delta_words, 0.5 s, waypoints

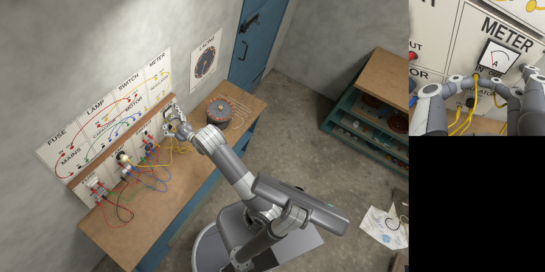R -118 1286 898, -76 14 64, 57 -34 75, 5, tips 0 -17 159, 30 98 175, 0 12 161, -30 98 175. Base. Camera 2381, 6 85 53, 100 -7 0

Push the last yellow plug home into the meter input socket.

R right 8 up 2 near 6 tipaway 0 open 19t500492499i500526483m500510500r500526483 B500500500
